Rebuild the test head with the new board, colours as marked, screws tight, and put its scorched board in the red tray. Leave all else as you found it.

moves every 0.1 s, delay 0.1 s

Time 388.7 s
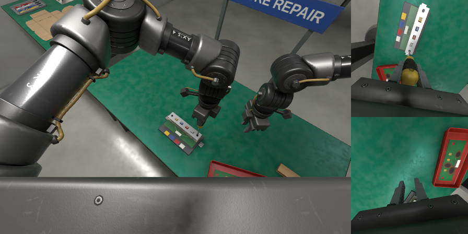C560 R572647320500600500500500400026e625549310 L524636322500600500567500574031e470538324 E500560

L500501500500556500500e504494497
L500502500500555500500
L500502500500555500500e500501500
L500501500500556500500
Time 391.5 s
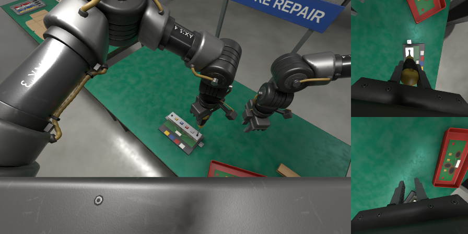C560 R572646319500600500500500400026e625549309 L524634321500600500422500438031e471535323 E500560

L500500500500442500500
L500500500500441500500
L500500500500441500500e499506501
L499499500501441500500
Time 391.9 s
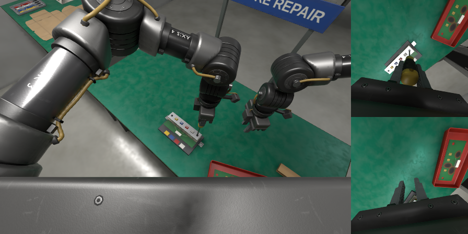C560 R572646319500600500500500400026e625549309 L525634321500600500493500400031e468541325 E500560

L499499500501442500500e502500499
L500500499500442500500e500500500
L500500500500442500500e502498499
L499500500500442500500e500501500
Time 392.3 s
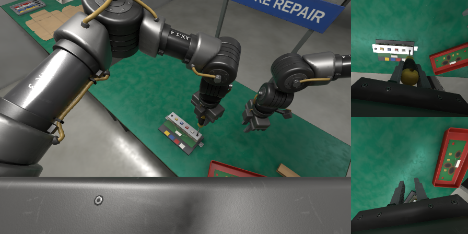C560 R572646320500600500500500400026e625549309 L525634322500600500570500428031e468542325 E500560

L499499500500442500500e500499500
L499500499500441500500e498501501
L500499500500442500500e500499500
L500500499500441500500e500502500
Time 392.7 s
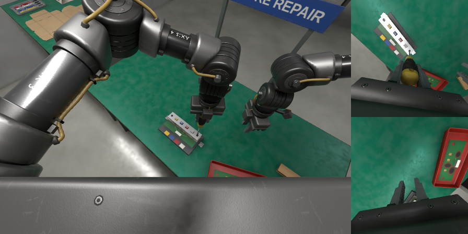C560 R572646319500600500500500400026e625549309 L524634322500600500600500503031e468542325 E500560

L500499500500441500500e500499500
L499500499500442500500e500501500
L499499500500442500500e499496500
L500500499500441500500e500499500
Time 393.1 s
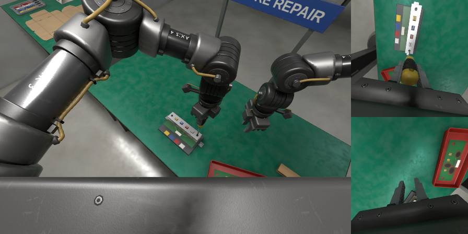C560 R572646319500600500500500400026e625549309 L524634322500600500565500576031e468542325 E500560

L500500500500444500500e502498499
L500503499500458500500
L500505499500477500500
L500504500500510500500
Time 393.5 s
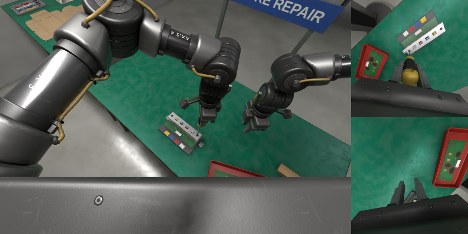C560 R572646320500600500500500400026e625549309 L524635321500600500496500600031e468542325 E500560

L499501500500538500500
L499502500500553500500
L500502500500556500500
L500502501500557501500
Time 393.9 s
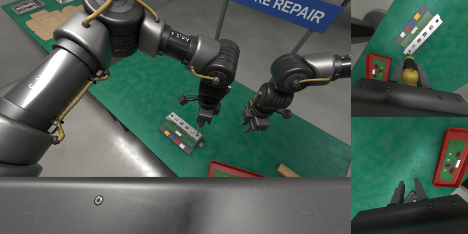C560 R572646320500600500500500400026e625549309 L524636321500600500533500594031e469541325 E500560

L500501501500557500500
L500501500500556500500
L500502500500556500500e504494497
L500502500500557500500
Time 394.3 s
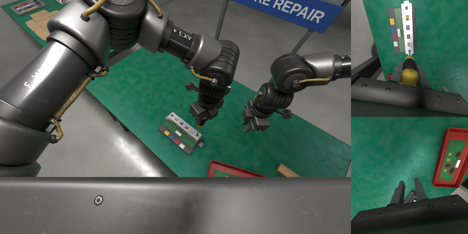C560 R572646320500600500500500400026e625549309 L524636322500600500590500543031e471536324 E500560

L500502500500556500500e502500499
L500502500500556500500e500505501
L500501500500556500500e499503501
L500501500499556500500e501502500
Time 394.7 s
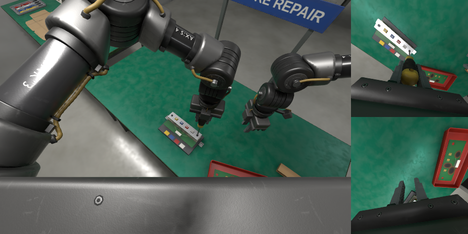C560 R572646320500600500500500400026e625549310 L525635322500600500594500465031e471535323 E500560

L500502500499556500500e500500500
L500501500500556500500e499503501
L500501500500556500500
L500501500500556500500e500500500
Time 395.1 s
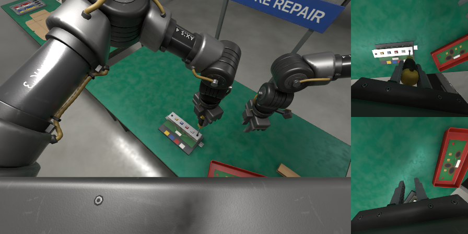C560 R572646320500600500500500400026e625549309 L525635322500600500540500408031e472535323 E500560

L499501500500555500500e499502501
L499502500500555500500e499503501
L499502500499555500500e500500500
L499501500500556500500e501502500
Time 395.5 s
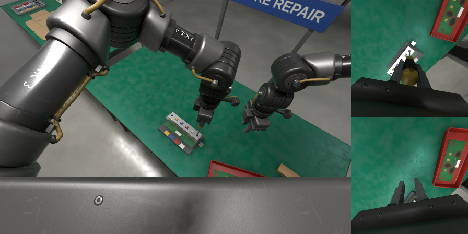C560 R572646320500600500500500400026e625549309 L525635321500600500463500407031e471535323 E500560

L500501499500557500500e501501500
L500501500500556500500
L499501500500552500500
L499501500500534500500
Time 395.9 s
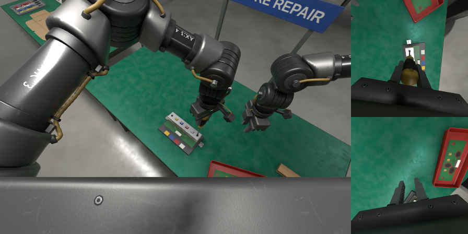C560 R572646320500600500500500400026e625549309 L525636321500600500408500462031e472534323 E500560

hold
L500501500500502501500
hold
hold
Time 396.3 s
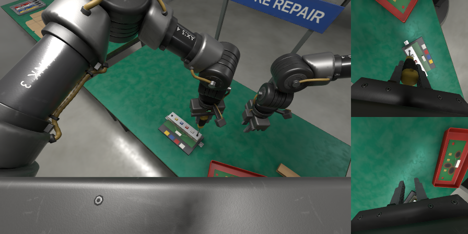C560 R572646320500600500500500400026e625549309 L525636321500600500400500491031e473531322 E500560

L500498500500496500500
L500496500500490500500
L500496500500473500500
L500498500500457500500
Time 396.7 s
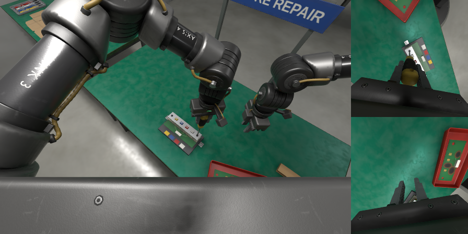C560 R572646319500600500500500400026e625549309 L525635321500600500401500486031e473531322 E500560

L500499501500449500500
L500499501500447500500
L500500500500448500500
L500500500500448500500
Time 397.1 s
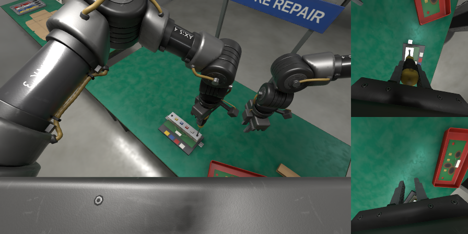C560 R572646319500600500500500400026e625549309 L525635321500600500431500427031e470536324 E500560

L500500500501447500500
L500499500501447500500
L500499500500447500500e498503501
L499500500500448500500
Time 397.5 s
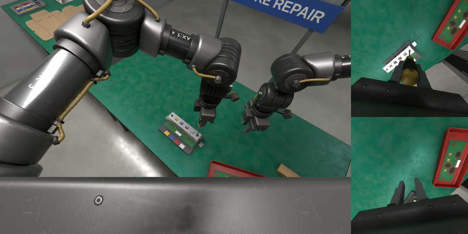C560 R572646319500600500500500400026e625549309 L525635322500600500500500400031e469542325 E500560

L499500500500448500500e500500500
L500500499500447500500e500499500
L500499500500447500500e502498499
L499500499500447500500e500501500
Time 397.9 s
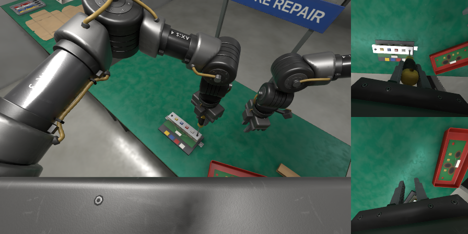C560 R572646320500600500500500400026e625549309 L525634322500600500568500426031e468542325 E500560

L499499500500447500500e498501501
L499501500500449500500e500501500
L500503500500460500500
L500506499500475500500
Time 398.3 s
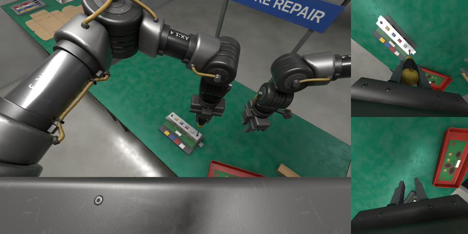C560 R572646319500600500500500400026e625549309 L524635322500600500600500492031e468542325 E500560

L500505499500488500500
hold
hold
hold
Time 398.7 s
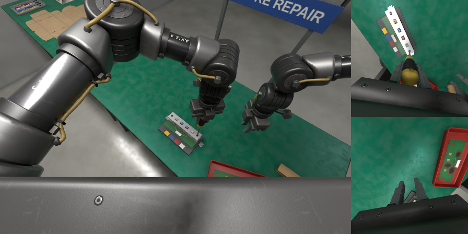C560 R572647320500600500500500400026e625549310 L524636322500600500599500516031e468545326 E500560

L500503500500523500500e503493498
L500503500500545500500
L500503500500556500500
L500503500500557500500
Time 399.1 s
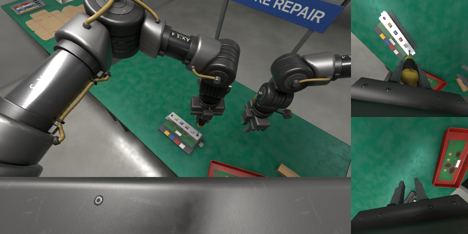C560 R572646320500600500500500400026e625549310 L525636322500600500599500487031e469541325 E500560

L500503500500557500500
L500503500500558500500
L500503500500558500500e505495497
L500503500500558500500
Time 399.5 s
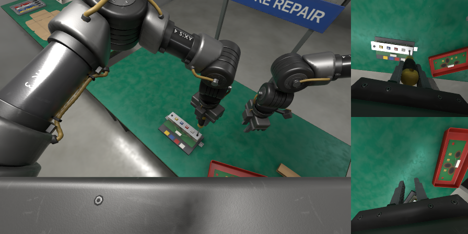C560 R572646320500600500500500400026e625549310 L525636322500600500560500420031e471536324 E500560

L500503500500558500500e500500500
L500503500500558500500e499504501
L500503500500558500500e501503500
L499503500500555500500e501502500
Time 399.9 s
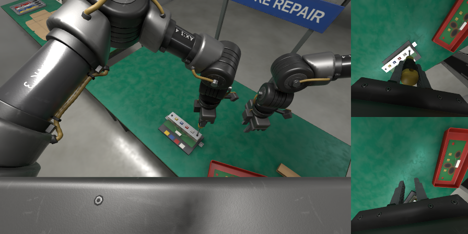C560 R572646320500600500500500400026e625549310 L525636322500600500484500401031e472535323 E500560

L499503500500544500500e499503501
L500500500500490500500e500500500
hold
hold
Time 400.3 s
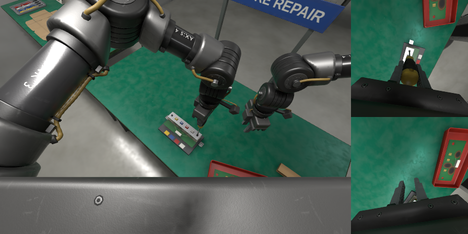C560 R572646320500600500500500400026e625549310 L525635321500600500445500416031e471535323 E500560

L500500500
hold
L500500500500501500500
L500500500500506500500
L500498500500509500500
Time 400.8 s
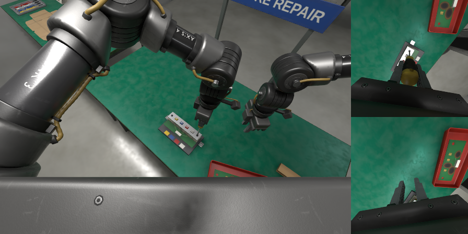C560 R572646320500600500500500400026e625549309 L525636321500600500455500410031e472535323 E500560

L500492500500504499500
L500484500500494497500
L498478500498475493500
L496478500496459490500
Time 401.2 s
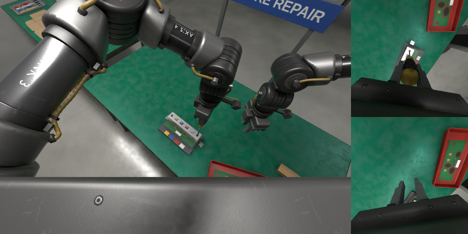C560 R572646319500600500500500400026e624549309 L525633321501600500452501412031e470532323 E500560

L493486500491451489500
L492494500486450489500
L490499500483450490500
L489501501483449490500
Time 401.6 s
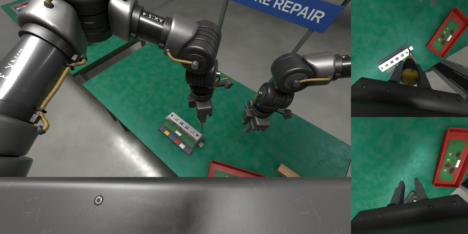C560 R572646319500600500500500400026e625549309 L523626321518598494514492401031e453537330 E500560

L488502501483449489500e447532507
R498499499500500500503 L487502501483450489500e447530504
R491495500500500502500 L486501502483449489500
R481490502500500505509 L486501503482450490500
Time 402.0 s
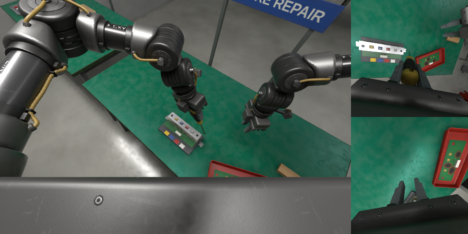C560 R572646319500600500500500400026e624549309 L518627322539592491571464440031e432549333 E500560

R468482503500500508500 L487501503477453491500
R456476504500500511506 L487502501471456491500
R449472504500500513500e488488509 L487501500467459490500
R447471504500500514506e487487509 L486501500465461490500
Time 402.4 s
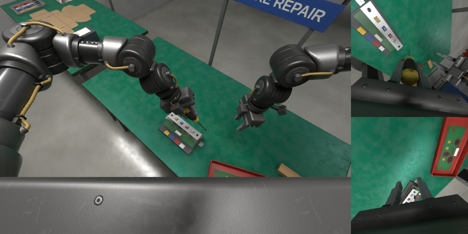C560 R560639321490599500500500400041e622546312 L512627323555583495583446511031e413562330 E500560

R446470505500500514500 L486500501463461489500
R446471504500500514507 L486500502463462489500
R447471504500500514500 L487500502465464490500
R448471504500500515505 L488500503468466491500
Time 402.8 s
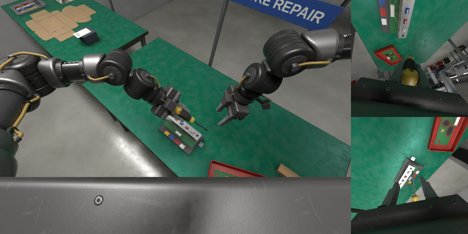C560 R538628323471596500499500400054e616543316 L507628323571570490550459576031e396577322 E500560

R451475504500500514500 L490500502472471492500e474521478
R457482503500500512500 L492500502478477493500e479515482
R465495503500500508500 L495500502485484496500
R474508502500500505500e484510509 L497500501491491497500
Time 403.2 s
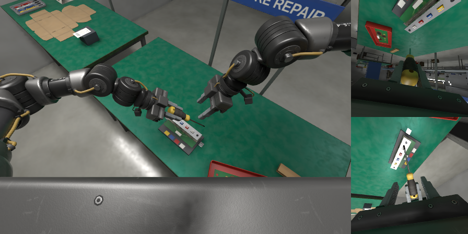C560 R518617324454589500499500400059e610543320 L502628325581558497509492599031e385585313 E500560

R479520501 L499500501496496499500
R482526500 L500500500
R484527500
R487525499
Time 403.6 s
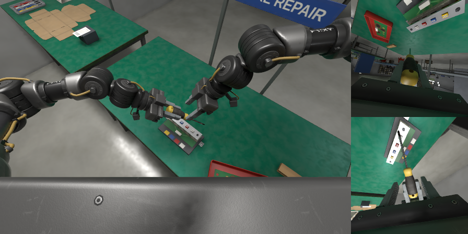C560 R508623325450587500500500400059e603547324 L502627325583556499500501600031e383586311 E500560

R490518499
R494511499500500500460
R497505500500500500460
R499502500500500500460
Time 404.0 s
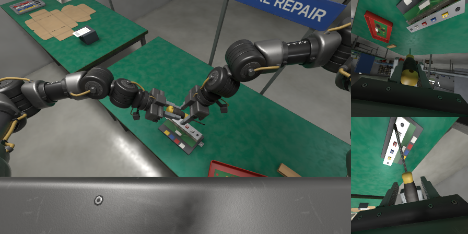C560 R504631325450587500500500400059e598554326 L502627325583556499501500600031e384586311 E500560

R500500500500500500460
R501500500500500500469
hold
hold
R500500499
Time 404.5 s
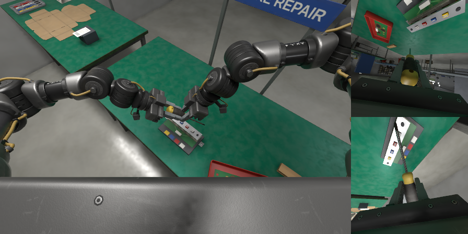C560 R503631325450587500500500400029e598555326 L502627325583556499501500600031e384586312 E500560

hold
hold
L499499500500500499524
L500500500
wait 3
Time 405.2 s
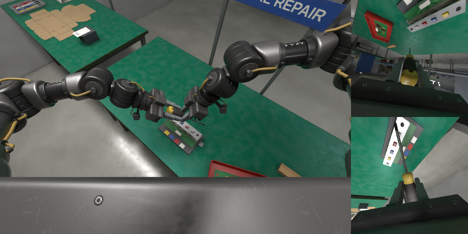C560 R503631325450587500500500400029e597555326 L502627325583556499501500600045e384586311 E500560

R500499500
hold
L496497500
L490493500
R504502500 L479486500
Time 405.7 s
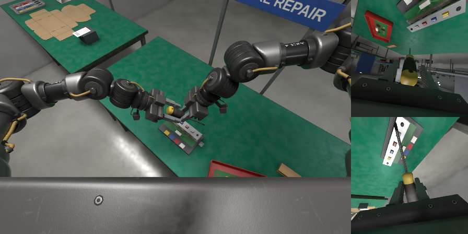C560 R503631325450587500500500400029e598555326 L501626325583556499501500600055e383586311 E500560

R510507501 L467479499500500501500
R518514511502493495500 L456481499500500505500
R525522525506482488500 L450489498500500512500
R528528542510472481500 L446500497500500519500
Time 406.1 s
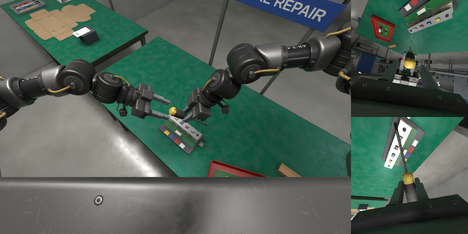C560 R507634326452588499503501400029e600556325 L489619325582558499501500600055e373579307 E500560

R529534553512466476500e453483517 L443507496500500523500
R528537555511467476500 L441511496500500525500e489464498
R526539551509473481500 L439511496500500527500
R523539542506481486500 L439510495500500527500
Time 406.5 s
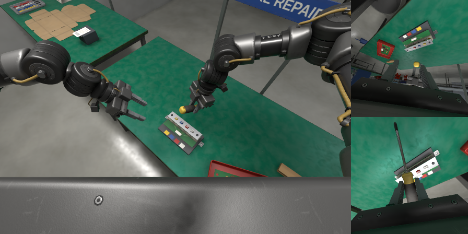C560 R519648346481598497547507412029e584551330 L466621323561579500500500600055e365565303 E500560

R522537534503486490500 L441510495500500527500e500468504
R518532527502490493500 L443509495500500526500e502462504
R514528522501493495500 L444508496500500525500e505458505
R509521516501495496500 L451506497500500522500e507464506
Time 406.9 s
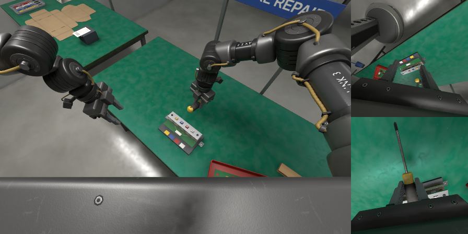C560 R528663361496600499566502425029e571558332 L441625321529596500500500600055e364552304 E500560

R505514509501497498500 L460505497500500518500e509472506
R502505505501498499500 L472502498500501513500e507479505
L482502498499500509500e507487505
L491501499500500505500e504493503
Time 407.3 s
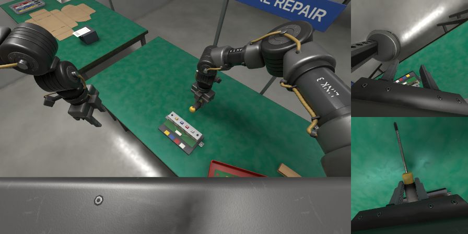C560 R531669365500600500570500429029e567562332 L425627320505600500500500600055e366540305 E500560

L496500500
L499500499500500501500
R500499500
hold
